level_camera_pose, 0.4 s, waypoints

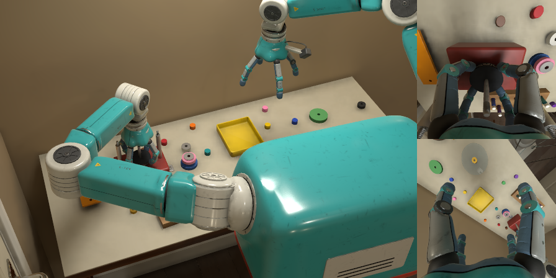R 155 925 1142, 0 100 0, -96 0 -28, 126, tips 0 -73 123, 72 0 123, 0 72 123, -72 0 123. L -194 1147 1067, 1 100 0, 42 0 91, 53, tips 0 33 123, 33 0 123, 0 -34 123, -34 0 123. Base. Camera 1230, 0 71 70, 100 0 0
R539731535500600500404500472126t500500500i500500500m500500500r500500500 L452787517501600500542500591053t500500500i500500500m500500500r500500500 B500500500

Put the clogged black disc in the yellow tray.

L452778517501600500542500591038t500491498i487500496m500513497r513500497
